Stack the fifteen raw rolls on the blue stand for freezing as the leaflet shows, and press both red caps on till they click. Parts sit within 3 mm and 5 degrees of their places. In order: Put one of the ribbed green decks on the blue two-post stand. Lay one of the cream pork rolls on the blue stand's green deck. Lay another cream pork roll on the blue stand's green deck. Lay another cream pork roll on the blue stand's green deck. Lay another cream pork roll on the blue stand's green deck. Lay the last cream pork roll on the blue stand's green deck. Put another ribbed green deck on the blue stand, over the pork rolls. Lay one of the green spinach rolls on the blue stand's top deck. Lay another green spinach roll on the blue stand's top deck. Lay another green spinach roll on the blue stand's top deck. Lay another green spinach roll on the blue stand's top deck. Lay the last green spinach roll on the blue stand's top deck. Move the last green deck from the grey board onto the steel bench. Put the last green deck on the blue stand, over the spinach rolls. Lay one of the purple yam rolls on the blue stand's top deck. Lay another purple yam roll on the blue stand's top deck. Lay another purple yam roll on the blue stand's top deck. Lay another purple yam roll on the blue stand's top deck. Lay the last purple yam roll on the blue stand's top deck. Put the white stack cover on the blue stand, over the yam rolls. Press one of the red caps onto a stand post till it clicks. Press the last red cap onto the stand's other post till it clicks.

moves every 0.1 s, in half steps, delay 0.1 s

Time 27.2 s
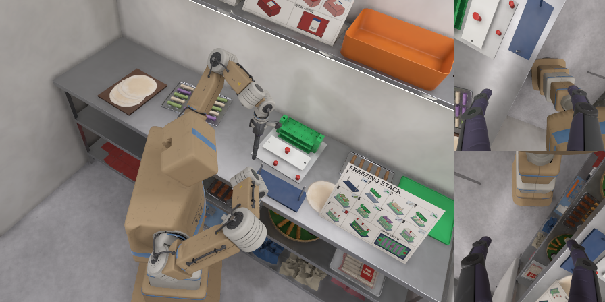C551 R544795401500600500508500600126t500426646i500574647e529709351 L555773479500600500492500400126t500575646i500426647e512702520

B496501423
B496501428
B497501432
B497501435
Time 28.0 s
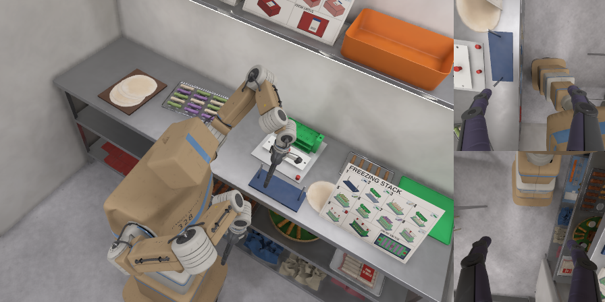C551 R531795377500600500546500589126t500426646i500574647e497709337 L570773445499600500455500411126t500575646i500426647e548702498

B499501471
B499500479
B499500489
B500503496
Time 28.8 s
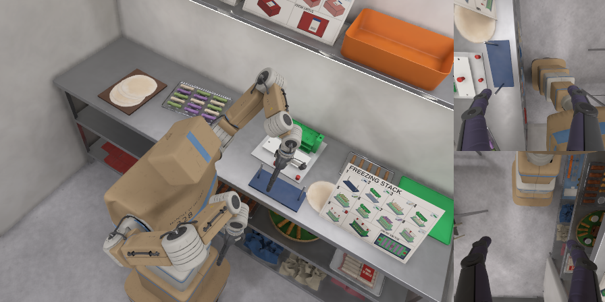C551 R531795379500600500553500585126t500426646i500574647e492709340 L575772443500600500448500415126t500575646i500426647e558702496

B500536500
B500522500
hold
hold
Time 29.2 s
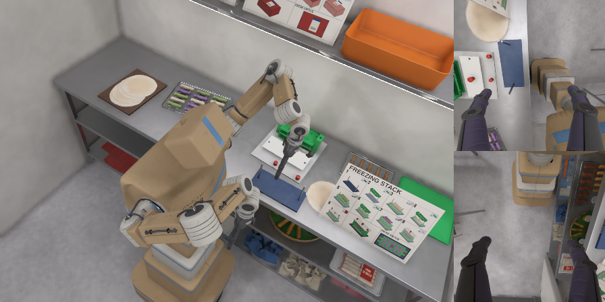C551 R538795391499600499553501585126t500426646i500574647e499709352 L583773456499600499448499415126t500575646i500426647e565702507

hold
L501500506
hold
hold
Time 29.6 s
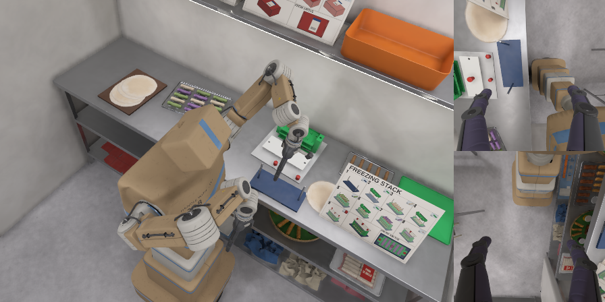C551 R537795390500600500553500585126t500426646i500574647e499709352 L582773455500600500448500415126t500575646i500426647e565702508

hold
hold
hold
hold
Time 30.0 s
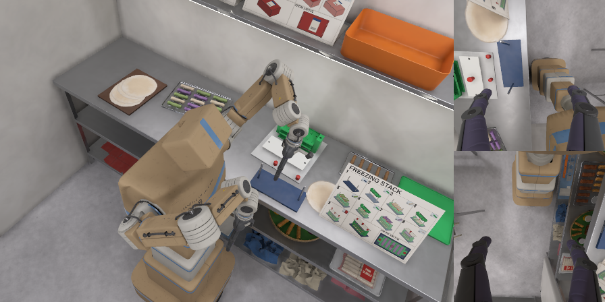C551 R537795390500600500553500585126t500426646i500574647e499709352 L582773454500600500448500415126t500575646i500426647e565702508

E502499
E517495
E545487
E579476
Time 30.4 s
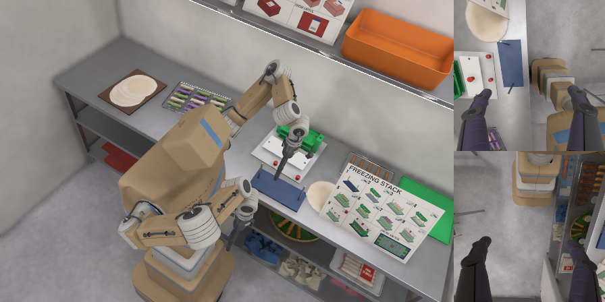C551 R538795390500600500553500585126t500426646i500574647e499709352 L582773455499600500448499415126t500575646i500426647e565702508

E611466
E630461
E635459
E626462
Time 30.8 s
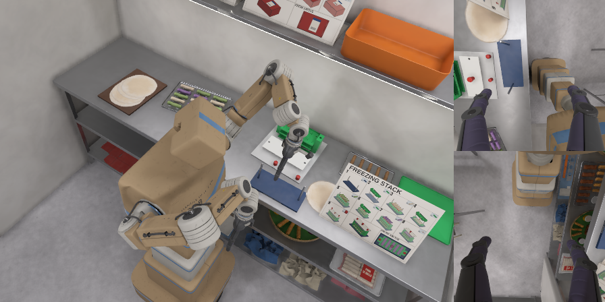C551 R538795390500600500553500585126t500426646i500574647e499709352 L582773455500600500448499415126t500575646i500426647e565702508

E603469
E569479
hold
hold
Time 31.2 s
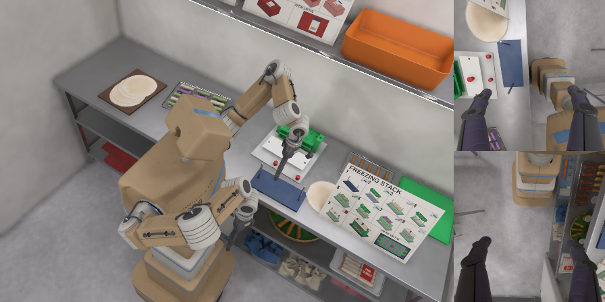C551 R538795390500600500553500585126t500426646i500574647e499709352 L582773455500600500448499415126t500575646i500426647e565702508

hold
hold
hold
hold
L495502488495496501500t500498500i500502500
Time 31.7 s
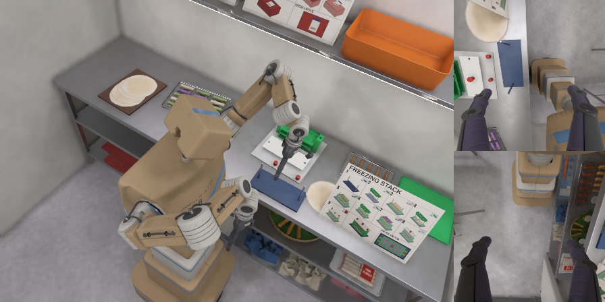C551 R538795390500600500553500585126t500426646i500574647e499709352 L582773455499600500448499415126t500575646i500426647e565702508

L495510476488488505500t500495500i500505500
L503520467478478510500t500495500i500505500
L514528460470468515500t500495500i500504500
L526532464465454524500t500496500i500504500
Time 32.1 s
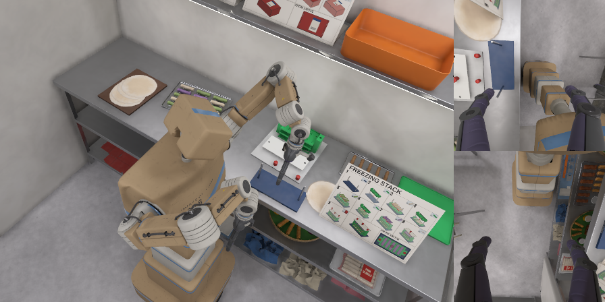C551 R537795390500600500553500585126t500426646i500574647e499709352 L583776449495599488458487410122t500570646i500431647e569705510

L536534475462440533500t500497500i500504500
L548536498465428540500t500497500
L554538522469422545500t500498501i500506501
L560544549475418546500t500486503i500522503
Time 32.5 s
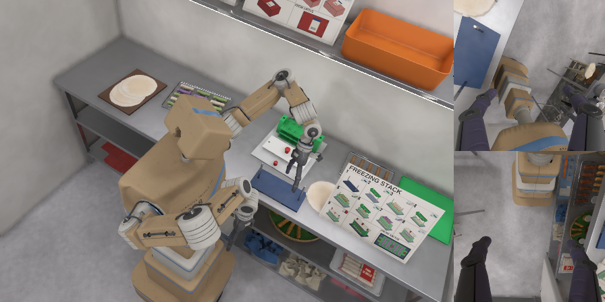C551 R538795390500600500553500585126t500426646i500574647e499709352 L592784445483590460507460409113t500565646i500436647e578722522

L563552574481414549500t500496501i500507501
L558552592490420545500t500487501i500519501
L551552606494422543500t500508498i500488498
L540546614499428537500i500487498
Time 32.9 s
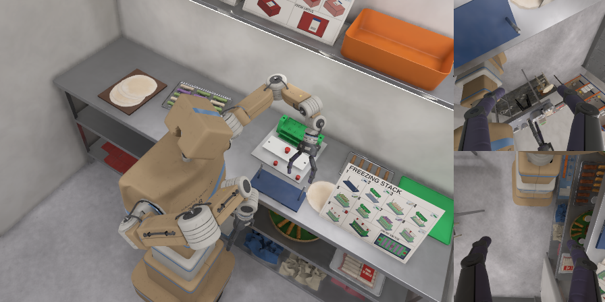C551 R538795390500600500553500585126t500426646i500574647e499709352 L605794461485577438570464438087t500555648i500452649e575743540

L530542615504436533500
L515526581504456521500t500503499
L504510544504476509500
L501502526506486506500
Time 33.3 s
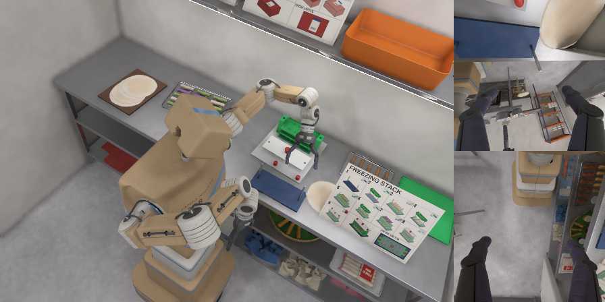C551 R538795390500600500553500585126t500426646i500574647e499709352 L611803481495575434594481472111t500564646i500437647e567758550

L502502524504490505500
L502504524502490504500
L501504526501488505500
L499502525503488506500
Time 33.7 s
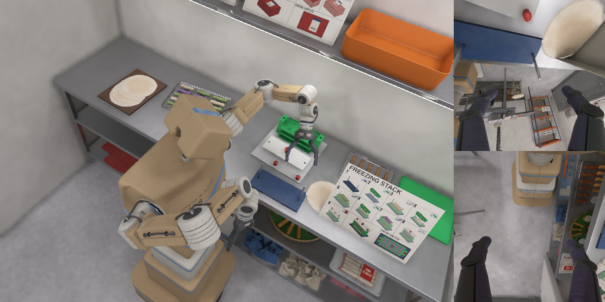C551 R538795390500600500553500585126t500426646i500574647e499709352 L613804487498576435597485480111t500564646i500436647e565760551

L498502527503488506500
L499502525502488504500
L499504537503482506500
L500504560506472510500
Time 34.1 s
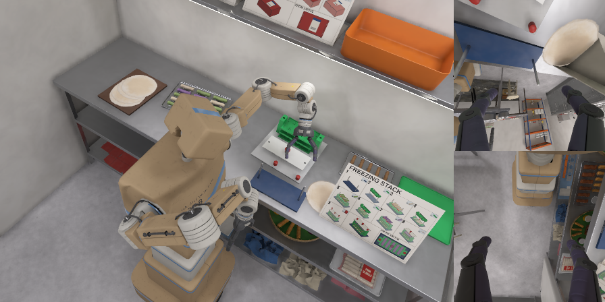C551 R538795390500600500553500585126t500426646i500574647e499709352 L613805493501577436599490489111t500564646i500436647e563759553

L499506581508466514500
L500502599510460515500
L497498616514452515500
L494486624517448515500
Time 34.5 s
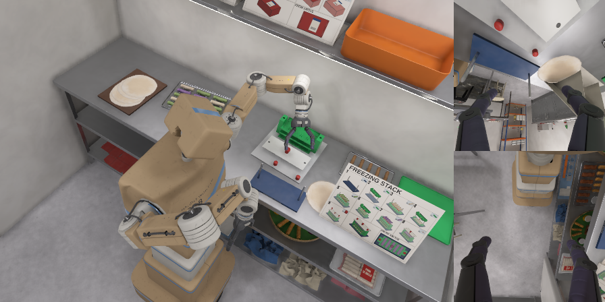C551 R538795390500600500553500585126t500426646i500574647e499709352 L614806512509581442599500516111t500564646i500436647e556755556

L492476628520448514500e465436505
L494464624521450512500e474418494
L498452615523452511500e484408479
L506442605525456508500e497404466
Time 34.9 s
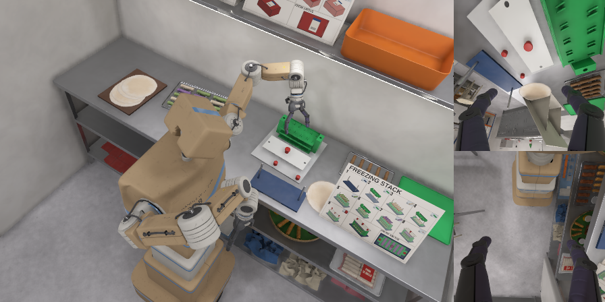C551 R537795390500600500553500585126t500426646i500574647e499709352 L614801539519589459586505551111t500564646i500436647e547742558

L513440584526462506500e513410454
L523444564526468506500e529422447
L532454544524474507500e546446446
L537470528519480507500
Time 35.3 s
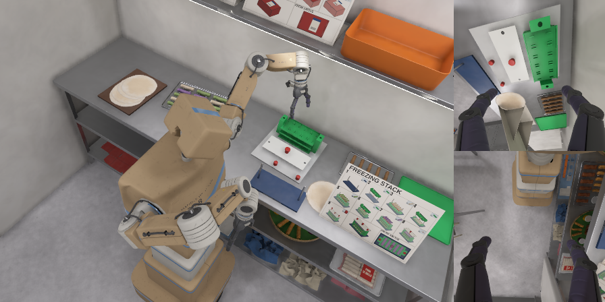C551 R538795390500600500553500585126t500426646i500574647e499709352 L618790556522596481570498572111t500564646i500436647e549723549

L541488517517484510500
L538514506515488511500
L534534501513490514500
L524548502510492515500
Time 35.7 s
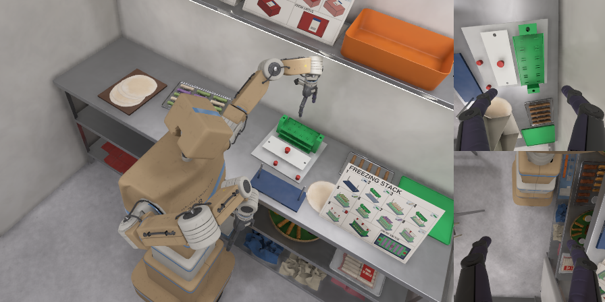C551 R538795390500600500553500585126t500426646i500574647e499709352 L627790559515599495562495578111t500564646i500436647e563719537

L514556504507494516500
L504558505504494516500
L496548507502494513500
L495540504502496508500
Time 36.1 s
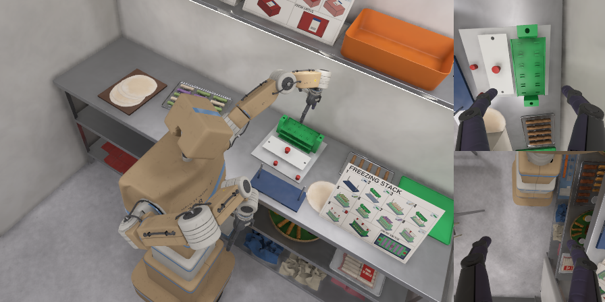C551 R538795390500600500553500585126t500426646i500574647e499708352 L630802561502600499559499581111t500564646i500436647e577727530

L495538501
L496542500
L496550500
L496550500
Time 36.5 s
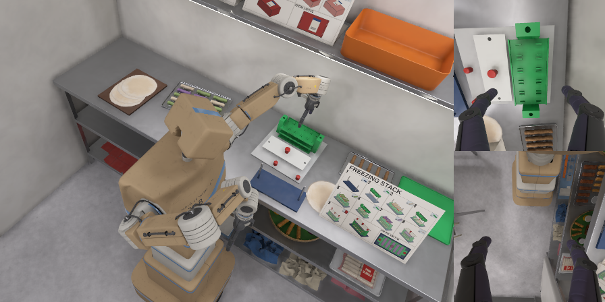C551 R537795390500600500553500585126t500426646i500574647e499708352 L630812561499600500558500582112t500564646i500436647e579732530

L497536498
L497522498
L494512499
L494506499
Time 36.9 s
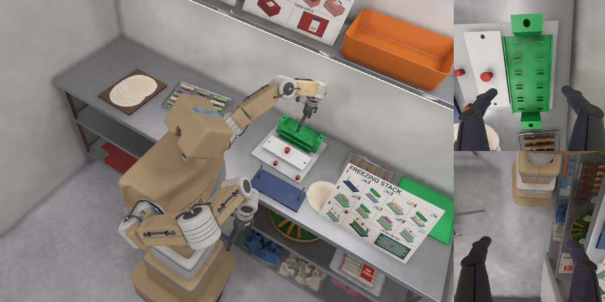C551 R538795390500600500553500585126t500426646i500574647e499708352 L630820561499600500558500582112t500564646i500436647e579736532

hold
L497498498
hold
hold
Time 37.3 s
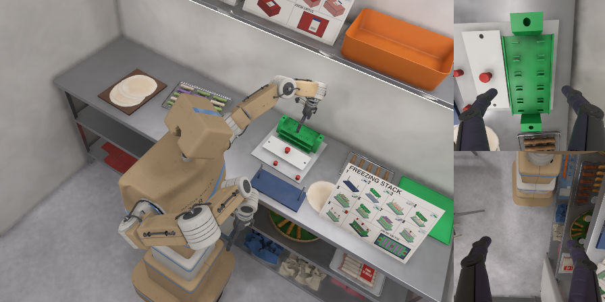C551 R538795390500600500553500585126t500426646i500574647e499708352 L630821561500600500558500582112t500564646i500436647e579737533

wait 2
L494496499
L492494498
L490492497
hold
L494496499
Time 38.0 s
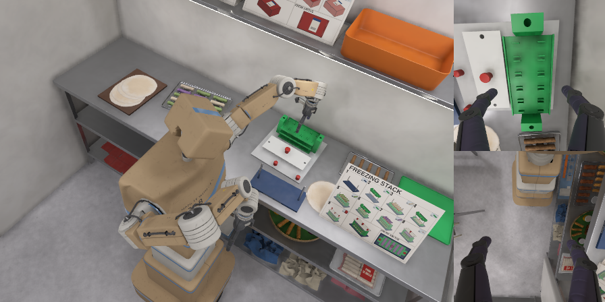C551 R538795390500600500553500585126t500426646i500574647e499708352 L630820561500600500558500582112t500564646i500436647e579736533

hold
hold
L497516498
L498536499
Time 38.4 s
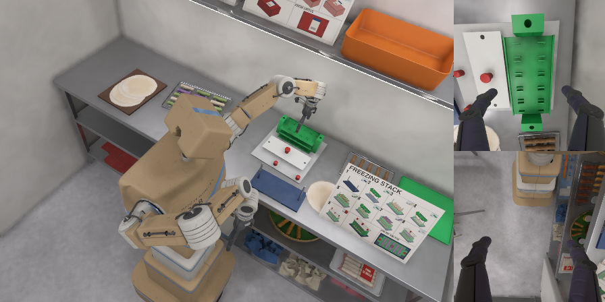C551 R538795390500600500553500585126t500426646i500574647e499708352 L630821561500600500558500582112t500564646i500436647e579736533

L498546499
L497542498
L496532500499502497500
L494522499
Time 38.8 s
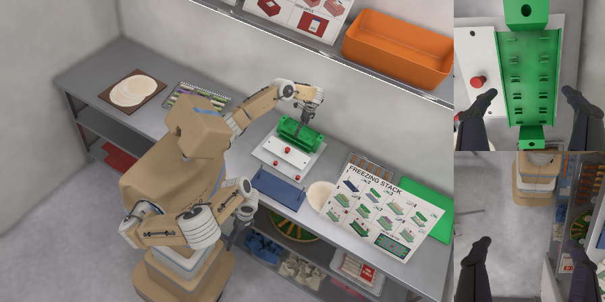C551 R538795390500600500553500585126t500426646i500574647e499708352 L630830561499600500558500582112t500564646i500436647e580741534

L494510499
hold
L497496498
hold
Lt500493500i500505500
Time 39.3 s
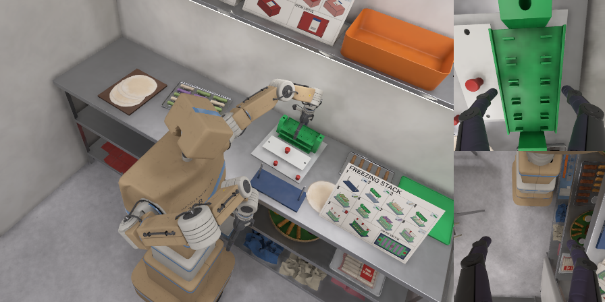C551 R538795390500600500553500585126t500426646i500574647e499708352 L630833561500600500558500581112t500564646i500436647e580743535

Lt500495500i500501500
Lt500495500i500507501
Lt500503500i500504500
hold
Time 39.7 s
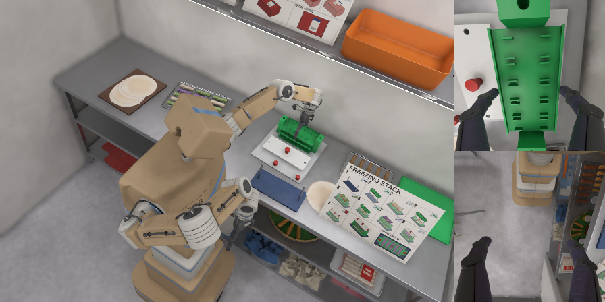C551 R538795390500600500553500585126t500426646i500574647e499708352 L630833561500600500558500581103t500559646i500440647e580743535

Lt500501500i500501500
Lt500494501i500507501
Lt500489501i500514501
Lt500487501i500518501
Lt500487501
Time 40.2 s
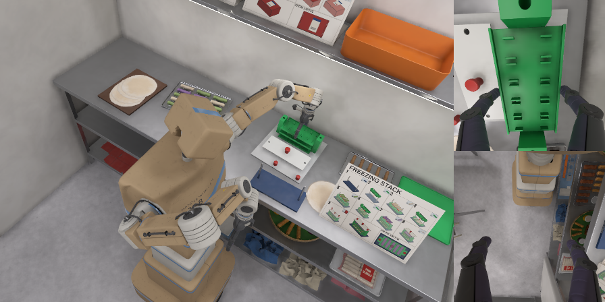C551 R538795390500600500553500585126t500426646i500574647e499708352 L630833561500600500558500581099t500559647i500443647e580743535

L494494499i500518501
L494482499
L495468497
L490446485
L481432468
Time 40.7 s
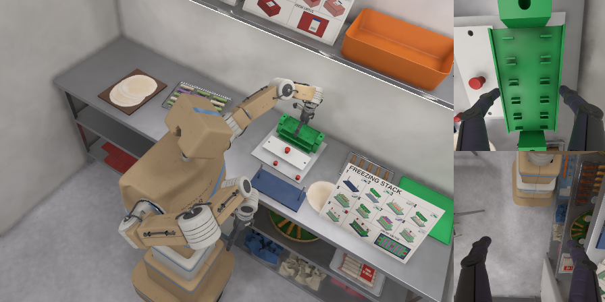C551 R538795390500600500553500585126t500426646i500574647e499708352 L630829561500600500558500581099t500559647i500443647e579741535

L464438439500498500500
L448452411
L440468397501498503500
L437474394
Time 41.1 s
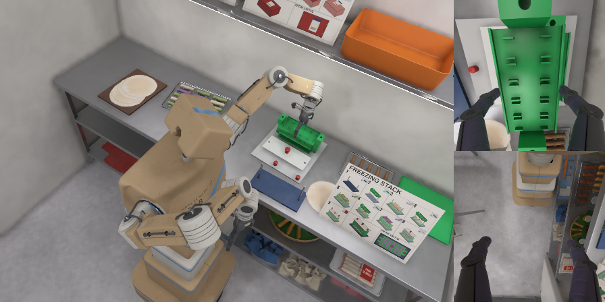C551 R537795390500600500553500585126t500426646i500574647e499708351 L623818547501600500557499582099t500559647i500443647e570731539

L438478392499498502500e470480512
L438480392e480478502
L438480392499498502500e490482497
L438480392499496502500e499486490
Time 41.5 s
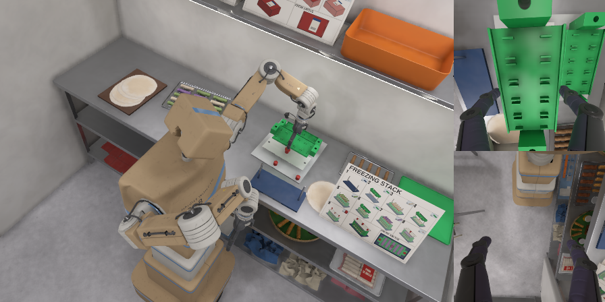C551 R538795390500600500553500585126t500426646i500574647e499709352 L611815524501600501556499583099t500559647i500443647e563726543

L440482393e507486483
L440480393496498502500e515480474
L440480393496498502500
L441482396
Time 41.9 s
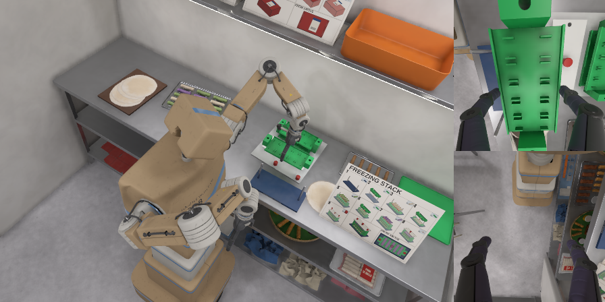C551 R538795390500600500553500585126t500426646i500574647e499709352 L599811502501600501554499584099t500559647i500443647e563722540

L445484403499498502500e526476452
L452488419e523478453
L464492439496498502500
L475496460
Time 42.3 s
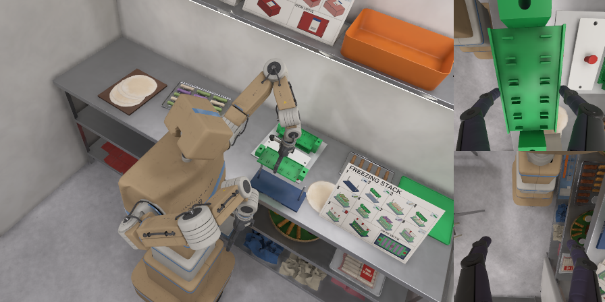C551 R538795390500600500553500585126t500426646i500574647e499709352 L589809484501600502553498585099t500559647i500443647e568716530

L484498479
hold
hold
hold
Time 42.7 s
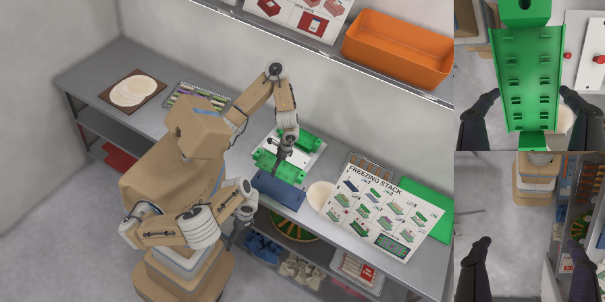C551 R538795390500600500553500585126t500426646i500574647e499709352 L587809480500600500553500585099t500559647i500443647e569714526

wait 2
L498496499
hold
L498496499
hold
